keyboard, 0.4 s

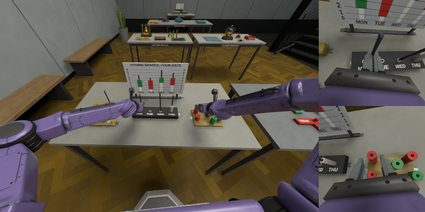R 269 500 476, -8 67 74, 99 0 11, 48. L -122 503 501, 17 63 76, 98 -1 -21, 6. Base. Head -4 46. Camera 606, 0 72 69, 100 0 0

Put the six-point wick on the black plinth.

L> d35 f14 s2 x6
